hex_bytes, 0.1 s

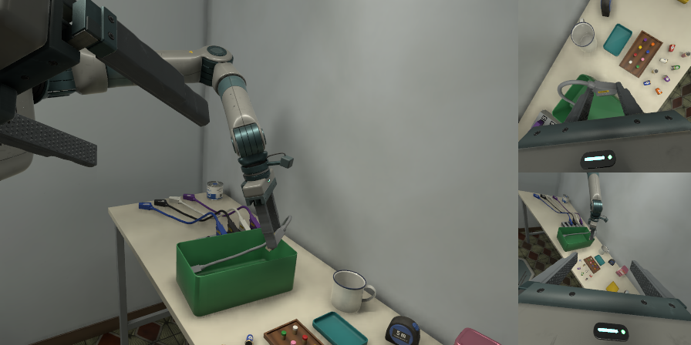R -113 76 341, 45 47 76, 87 -43 -25, 128. L 72 430 824, 32 95 -4, -25 5 -97, 55. Camera 627, 2 30 95, 100 -8 0

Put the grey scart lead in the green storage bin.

8008008018008008000006FB7F988A7DD78C8B8A46
